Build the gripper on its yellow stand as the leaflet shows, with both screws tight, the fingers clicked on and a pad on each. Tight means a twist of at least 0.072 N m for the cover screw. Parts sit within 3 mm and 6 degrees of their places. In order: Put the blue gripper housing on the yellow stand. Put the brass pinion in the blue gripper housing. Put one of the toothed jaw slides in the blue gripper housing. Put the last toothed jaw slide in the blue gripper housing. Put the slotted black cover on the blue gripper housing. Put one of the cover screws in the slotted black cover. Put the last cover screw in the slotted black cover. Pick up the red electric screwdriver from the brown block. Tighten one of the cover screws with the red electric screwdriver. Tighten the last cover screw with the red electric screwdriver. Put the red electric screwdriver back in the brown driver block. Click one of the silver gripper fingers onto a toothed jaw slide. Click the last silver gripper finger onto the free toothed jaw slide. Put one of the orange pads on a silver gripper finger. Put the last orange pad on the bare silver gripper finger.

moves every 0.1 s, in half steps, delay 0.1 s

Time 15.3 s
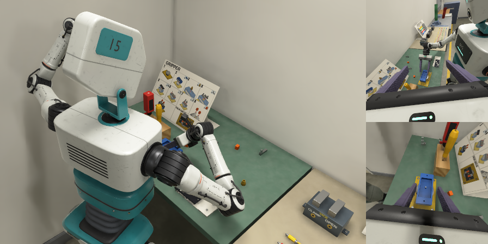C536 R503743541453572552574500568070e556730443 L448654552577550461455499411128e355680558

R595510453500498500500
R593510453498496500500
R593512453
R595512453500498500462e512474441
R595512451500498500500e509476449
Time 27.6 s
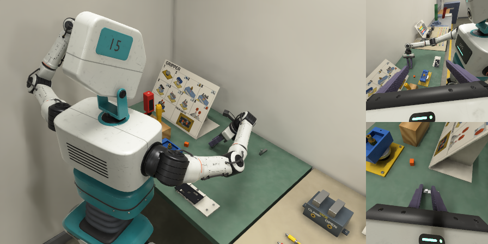C536 R552761566451580535558500581027e557710473 L448654552577550461455499411128e355680558

R500500500500500500473
hold
hold
hold
hold
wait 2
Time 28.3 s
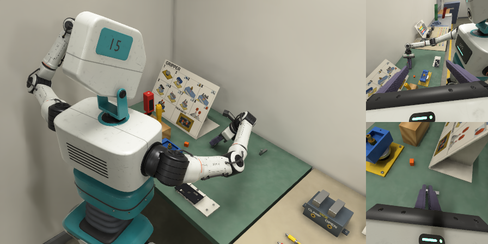C536 R552761566451580535558500581008e557710473 L448654552577550461455499411128e355680558

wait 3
R500482500
R498464500500502500500
R488444498500510500500
R477430494500520500500
R465418490500528500500e517516460
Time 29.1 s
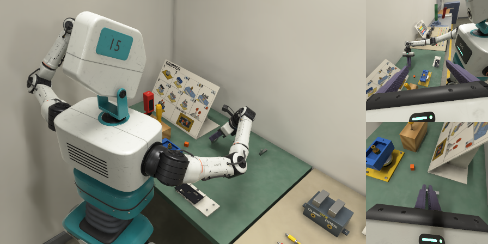C536 R550752566454580538563500578008e559709471 L448654552577550461455499411128e355680558

R459412491500532502500
R457414491500536502500
R457420489500536502500
R455436489500536502500
R457450489500536502500
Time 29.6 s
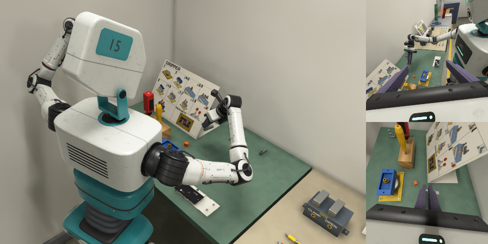C536 R539729563468580551585500553008e563711463 L448654552577550461455499411128e356680558

R457466489500534500500
R457478489500534500500
R457490489500536502500
R458498487500536502500
R458500487500536500500e476516524
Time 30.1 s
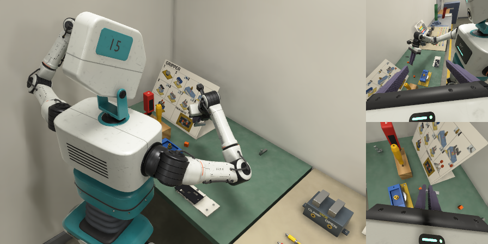C536 R527723560487580559598500522008e562711464 L448654552577550461455499411128e356680558

R460500487500536500500e472512532
R458500485500536502500e478496535
R458500485500536502500e484482538
R458502485500536500500e483476542
R460506485498536500500e478474547
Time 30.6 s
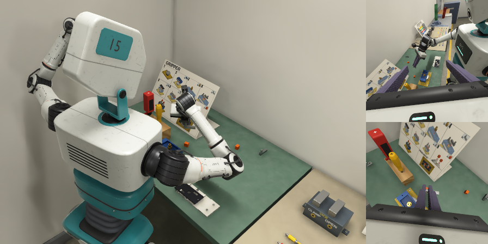C536 R516723556508580560599500487008e556712472 L448654552577550461455499411128e356680558

R460510485498536502500e472476548
R458516483500536502500e466480547
R458522483500536500500e464478547
R458528483500536500500e466466547
R456534483500534500500e470446548
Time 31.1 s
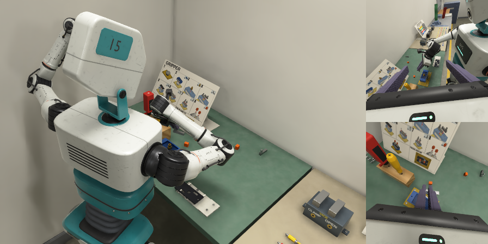C536 R504727551528580553589500454008e548706485 L448654552577550461455499411128e356680558

R458536483498534502500e466436549
R463532482498532502500e465444543
R468530485500528502500e462460534
R476524488500520502500e468478523
R483516493500514502500e477488514
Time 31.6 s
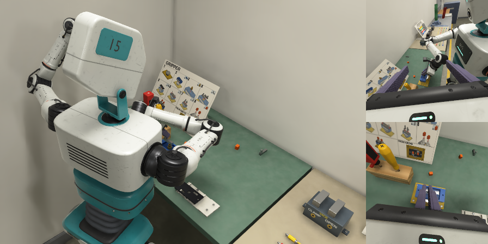C536 R494736547542580543571500430008e538692497 L448654552577550461455499411128e356680558

R492506497e487490508
hold
hold
R500500500500500500500
R500502500
R502512500
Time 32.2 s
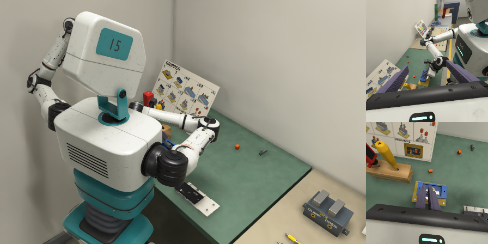C536 R493737546544580541568500427008e535690499 L448654552577550461455499411128e355680558

R502520500e500498500
R502520500502502498500e502488502
R500516500e502488502
Re502494500
R500502500498500502500
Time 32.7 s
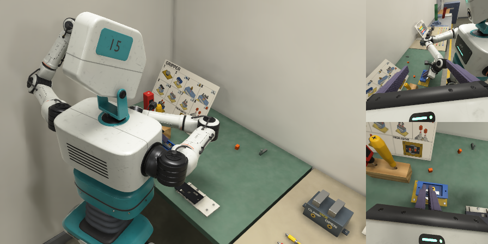C536 R493742547545579541568500426008e535689499 L448654552577550461455499411128e356680558

hold
R500500500500500500500
hold
R500502500e500492502
R500506500e502484502
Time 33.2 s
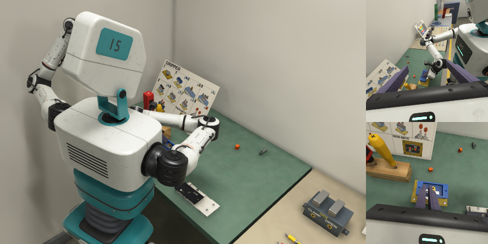C536 R493742547544580541568500426008e536688499 L448654552577550461455499411128e355680558

R498506500e500488502
R498508500500498500500e500486502
R500508500e500486502
R500508500500500500500e500488502
R500508500e495488503
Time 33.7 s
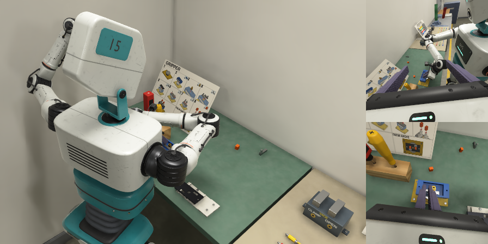C536 R493744547544580541568500427008e536685500 L448654552577550461455499411128e355680558

R500508500e495486503
hold
R500502500
hold
hold
R500502500500500500514
R500502500500500500506
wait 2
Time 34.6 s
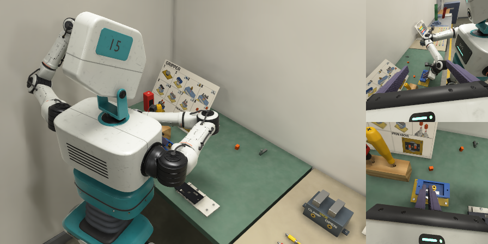C536 R493746547545579541568500426008e535682500 L448654552577550461455499411128e356680558

hold
hold
R498490498e498488502
R495474495e497466504
R509466495e507442497
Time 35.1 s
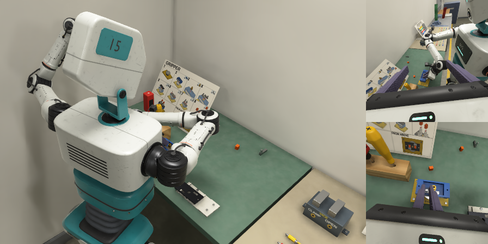C536 R493745546544580541568500426014e535681501 L448654552577550461455499411128e355680558

R539468496502500498500e525428486
R571480498503500496500e548428469
R595498502e564454456
R607510504503502496500e571482449
R609512504
